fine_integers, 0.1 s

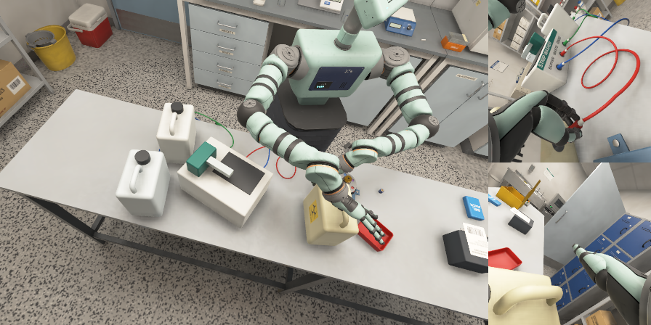R 680 -149 209, 23 22 -95, 75 58 31, 25, tips 47 87 62, 22 121 81, 4 129 86. L 475 -121 57, 16 0 -99, -1 100 0, 10, tips 11 -26 104, 21 -47 106, 5 -50 105. Base. Camera 848 -543 853, -51 16 -85, 13 99 11
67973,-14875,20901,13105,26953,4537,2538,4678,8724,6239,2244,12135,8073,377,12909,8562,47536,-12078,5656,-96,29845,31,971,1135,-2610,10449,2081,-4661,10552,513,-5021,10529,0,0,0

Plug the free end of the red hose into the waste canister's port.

70665,-14804,18754,11800,26781,4939,2578,4637,8686,6241,2247,12246,7986,366,12844,8524,47556,-12080,5641,-95,29854,29,0,1365,-4076,10019,1786,-3807,10280,479,-4433,10286,-12,1,0
